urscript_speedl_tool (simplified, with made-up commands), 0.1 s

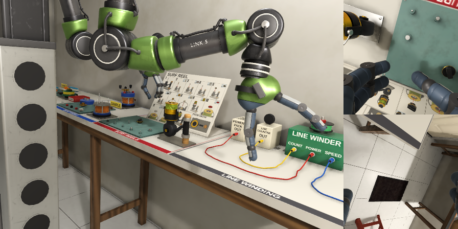R 250 153 539, 52 82 -24, 81 -56 -14, 126, tips 0 -75 146, 12 74 147, -12 74 147. L -75 176 1222, 18 98 -13, -83 22 52, 29, tips 0 23 146, 12 -23 147, -12 -23 147. Base. Camera 338, 1 21 98, 100 -7 0

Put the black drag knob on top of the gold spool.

right: speedl(in_tool([0.000, 0.000, 0.000, 0.00, 0.00, 0.00]), a=5)
right: rq_move(0)
right: set_thumb([0.000, 0.000, 0.000])
right: set_index([0.000, 0.000, 0.000])
right: set_middle([0.000, 0.000, 0.000])
left: speedl(in_tool([-0.103, 0.193, 0.059, -0.24, -0.21, -0.75]), a=5)
left: rq_move(218)
left: set_thumb([0.000, -0.082, -0.030])
left: set_index([0.000, 0.074, -0.020])
left: set_middle([0.000, 0.055, -0.020])
set_base([0.000, 0.000, 0.00])
